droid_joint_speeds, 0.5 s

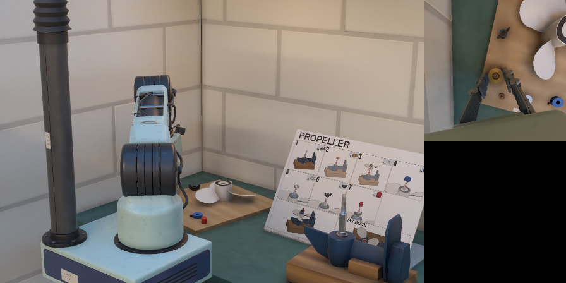R joints -43 72 -2 41 -3 57 26, 595 476 43, 19 6 -98, 30 -95 0, 39. Torso joints 383. Base. Camera -878 -900 744, 75 61 -26, 63 -77 0

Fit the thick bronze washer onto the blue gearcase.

[0.02, -0.23, 0.00, 0.23, 0.00, 0.00, -0.03, 0.76, 0.000, 0.000, 0.000, 0.000]
